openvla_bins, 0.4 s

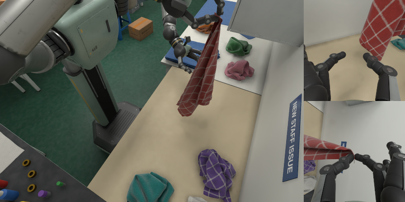R 168 -228 423, 93 23 30, 37 -55 -75, 0, tips 0 -9 143, 23 78 145, 0 7 144, -23 77 145. L 212 -167 817, 49 85 -21, -86 44 -26, 40, tips 0 30 145, 23 -102 129, 0 -28 146, -23 -100 131. Base. Camera 1592, -4 -59 -81

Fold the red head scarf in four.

128 128 128 128 128 128 0 128 128 128 128 128 128 128 128 128 128 128 128 128 128 128 128 128 128 80 128 128 128 128 128 128 128 128 128 128 128 128 128 128 128
